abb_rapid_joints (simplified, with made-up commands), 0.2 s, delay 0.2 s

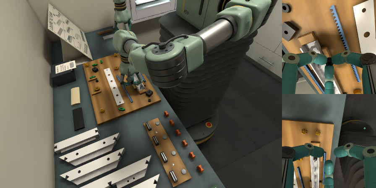R joints 88 64 -89 135 -127 110 61, 350 -280 906, 0 0 -100, -91 42 0, 22, tips 0 -19 132, 17 9 132, -17 9 132. L joints 87 19 -104 107 -125 92 72, 432 35 819, 0 0 -100, 99 17 0, 11, tips 0 14 132, 11 -6 132, -11 -6 132. Torso joints 325. Base. Camera 550 561 1368, -18 -62 -77, -92 38 -8
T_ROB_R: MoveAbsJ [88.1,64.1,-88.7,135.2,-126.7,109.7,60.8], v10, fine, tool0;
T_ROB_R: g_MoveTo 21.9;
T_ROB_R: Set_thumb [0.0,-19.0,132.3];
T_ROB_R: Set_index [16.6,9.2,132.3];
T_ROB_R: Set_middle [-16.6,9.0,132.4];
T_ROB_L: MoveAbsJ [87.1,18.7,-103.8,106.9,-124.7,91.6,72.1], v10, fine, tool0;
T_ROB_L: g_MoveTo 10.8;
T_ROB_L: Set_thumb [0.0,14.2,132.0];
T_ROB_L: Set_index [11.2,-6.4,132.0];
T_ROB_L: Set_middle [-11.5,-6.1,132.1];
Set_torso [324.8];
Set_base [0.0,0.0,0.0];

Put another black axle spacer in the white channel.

T_ROB_R: g_MoveTo 22.2;
T_ROB_R: Set_thumb [0.0,-18.5,132.4];
T_ROB_R: Set_index [16.7,9.3,132.4];
T_ROB_R: Set_middle [-16.7,9.2,132.4];
T_ROB_L: MoveAbsJ [86.3,15.0,-104.5,110.9,-126.8,91.9,74.2], v80, fine, tool0;
T_ROB_L: g_MoveTo 0.0;
T_ROB_L: Set_thumb [0.0,12.6,130.8];
T_ROB_L: Set_index [8.2,-4.5,130.1];
T_ROB_L: Set_middle [-8.3,-4.6,130.1];
Set_base [0.1,0.1,0.0];
